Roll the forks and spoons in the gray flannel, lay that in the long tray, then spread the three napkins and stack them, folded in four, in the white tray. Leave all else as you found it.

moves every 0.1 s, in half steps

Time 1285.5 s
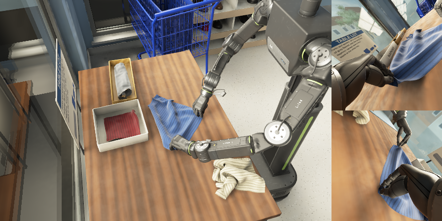C546 R539768494498600499437498422000t512528606i518541605m503540606r490538603l477540592e588715579 L505759441468590528568543441000t513469605i521462604m505461606r489462603l476460592e600698409

Rt502514496i499494498m501496498
Rt503524490i498488495m502492496
Rt505533483i497483491m502490494
hold
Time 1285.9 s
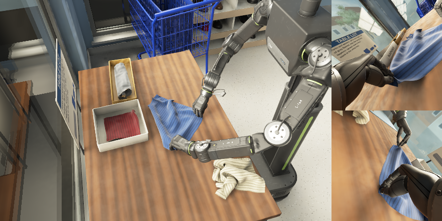C546 R539768494498600499437498422000t512530605i518540605m505540606r490538603l477540592e588715579 L505760441468590528569543441000t513469605i521462604m505461606r489462603l476460592e600698409

hold
R502500501t504530485i498484492m501490495
R502496501t504527487i498485493m502491496
R502490501t504526488i498486493
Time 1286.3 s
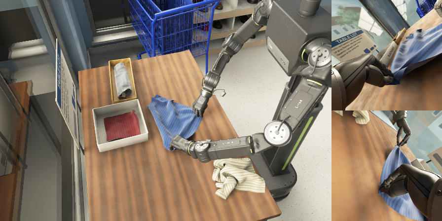C546 R539768494498600499437498422000t512531605i517540605m503540606r490538603l477540592e588715579 L505760441468590528569543441000t513469605i521462604m505461606r489462603l476460592e600698409

R501484502t503525489m501492496
R501480502i499487494
R501476502t503524490i499487494
R502474501t503523490
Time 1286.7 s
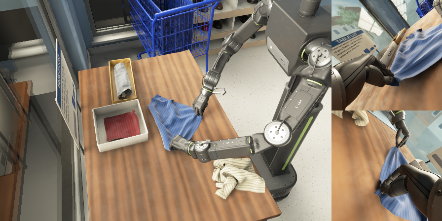C546 R539766494498600499437498422000t512531605i517540605m503539606r490538603l477540592e588715580 L505760441468590528569543441000t513469605i521462604m505461606r489462603l476460592e600698409

R502474501i499488494m501493496
R502474501
R502474501
R502476501t503522491
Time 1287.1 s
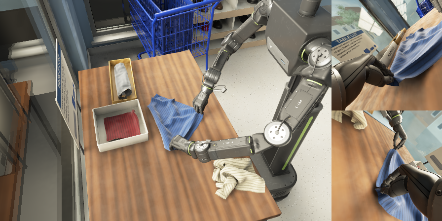C546 R539761494498600499437498422000t512531605i518540605m503539606r490538603l477540592e587714581 L505760441468590528569543441000t513469605i521462604m505461606r489462603l476460592e600698409

R502478501i498488495
R502484501
R502488501
hold
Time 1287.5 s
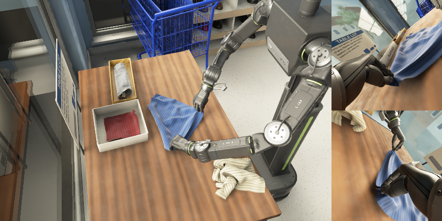C546 R539758494498600499437498422000t512531605i517540605m503539606r490538603l477540592e587713581 L505760441468590528569543441000t513469605i521462604m505461606r489462603l476460592e600698409

hold
hold
hold
R502494501 L500494500500498500500
R502488501498500501500 L500486500
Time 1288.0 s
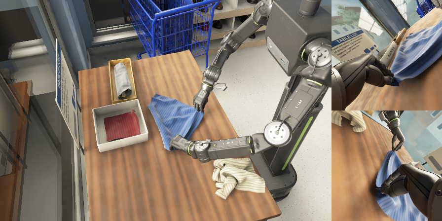C546 R539757494498600499437498422000t512531605i517540605m503539606r490538602l477540592e586713581 L505759441468590528569543441000t513469605i521462604m505461606r489462603l476460592e600698409

R499476502495498503500 L496476499499494502500
R498466501495496505500 L494464498499492502500
R498454501492496506500 L491454495501490502500
R496446499492496506500 L489446495501488502500
